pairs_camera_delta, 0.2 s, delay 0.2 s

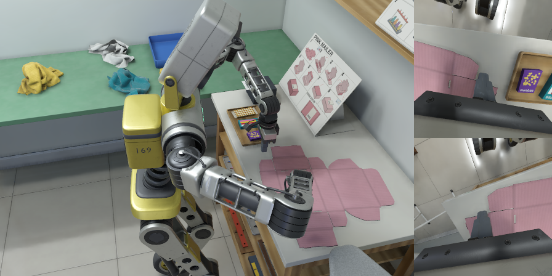R 273 283 1308, 0 76 65, -13 -65 75, 0. L 226 42 1586, -1 76 65, -13 -65 75, 0. Base. Camera 1121, 0 -75 -66

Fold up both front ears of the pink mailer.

R: position x=-7 y=+27 z=+24 rotation rx=+0.0 ry=+2.3 rz=+2.0 grip=+1 | L: position x=+13 y=+26 z=+26 rotation rx=+0.0 ry=+2.3 rz=+2.0 | base forward=+0 left=+0 turn_left=+0.0
